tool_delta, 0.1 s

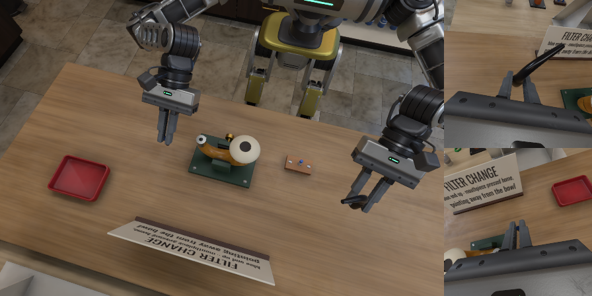R -125 532 268, -22 73 -65, -95 0 32, 7. L 277 521 120, -36 68 -64, -87 0 49, 22. Camera 679, 1 91 41, 100 -1 0

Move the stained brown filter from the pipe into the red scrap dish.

R510543527494501506498 L500500500500500500479
